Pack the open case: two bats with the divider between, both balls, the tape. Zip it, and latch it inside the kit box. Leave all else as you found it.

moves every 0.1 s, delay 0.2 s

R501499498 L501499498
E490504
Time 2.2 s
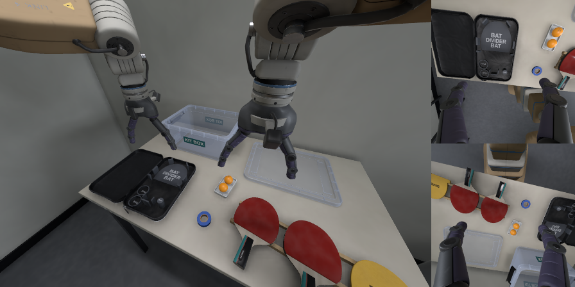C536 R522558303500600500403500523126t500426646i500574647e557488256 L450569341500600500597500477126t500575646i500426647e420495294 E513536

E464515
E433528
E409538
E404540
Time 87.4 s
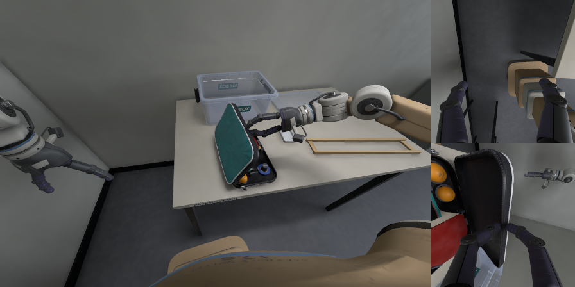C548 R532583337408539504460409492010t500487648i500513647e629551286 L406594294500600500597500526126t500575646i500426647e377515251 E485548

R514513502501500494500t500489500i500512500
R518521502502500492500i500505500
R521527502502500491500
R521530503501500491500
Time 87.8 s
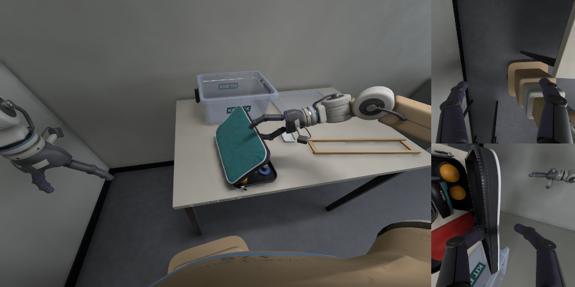C548 R539590338411546505454412491045t500469646i500530647e630550285 L406594294500600500597500526126t500575646i500426647e377515251 E485548

R518531502501500491500
R515532502502500491500
R512530501502500492500
R509526500501501493500
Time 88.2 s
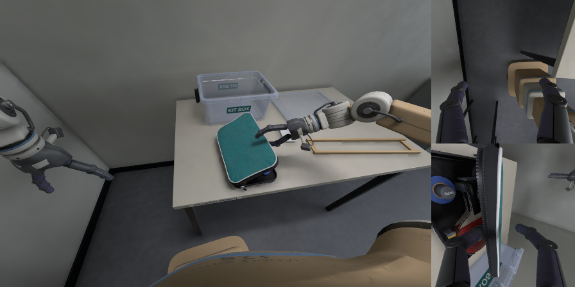C548 R546603340417555505444418489045t500469646i500530647e629551286 L406594294500600500597500526126t500575646i500426647e377515251 E485548

R511519500501501495500
R514512501501500497500
R519506503
R523501504500500497500
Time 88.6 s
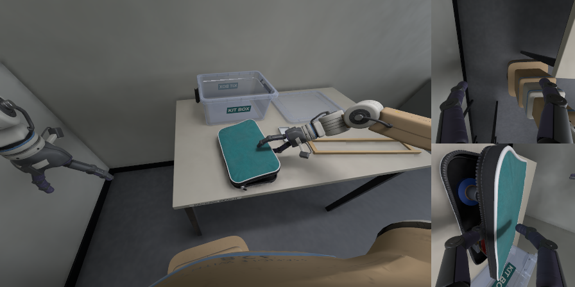C548 R552613341422562507438423488045t500468646i500530647e629553286 L406594294500600500597500526126t500575646i500426647e377515251 E485548

R523492503502500491500
R520485502503500484500t500495500i500506500
R510489499502496475500
R500497495501492468500e478491531
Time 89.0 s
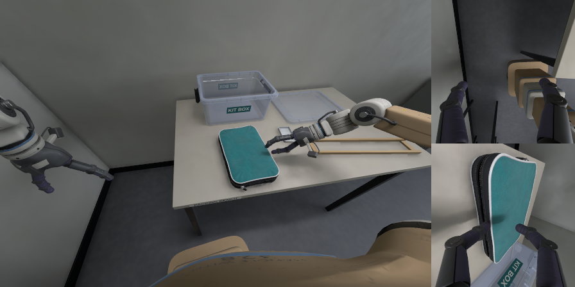C548 R561613343428569508431429487045t500468646i500530647e630549285 L406594294500600500597500526126t500575646i500426647e377515251 E485548

R482502487500490466500i500502500e467488541
R466502479500491466500e453484550
R453501472501491468500e436473555 L499499498
R445499468501491469500e414460553
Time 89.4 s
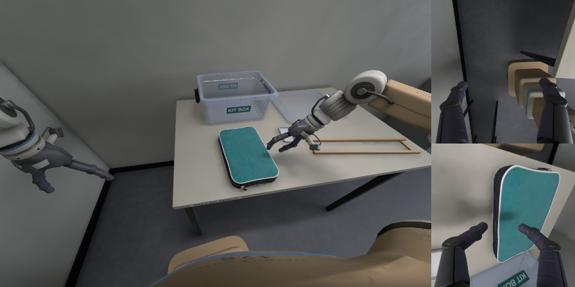C548 R559613339464593503409465477055t500464646i500536646e617544301 L406594294500600500597501526126t500575646i500426647e377515251 E485548

R447499465501492469500e393454543
R454500462501493471500e386457523
R466501453501495481500e409466504
R478504446500497492500e442474494
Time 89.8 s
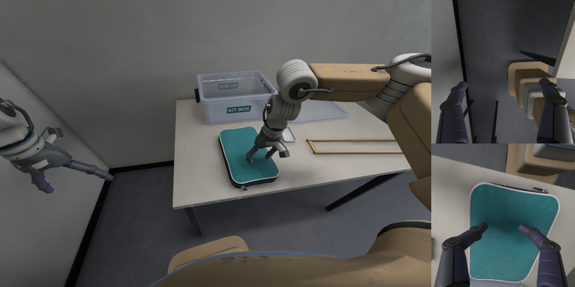C548 R539614326509600503407509465055t500464646i500536646e576526318 L406594294500600500597500526126t500575646i500426647e378515250 E485548

R488508450499499498500e461483492
R493511462e475495495
R495508477
hold
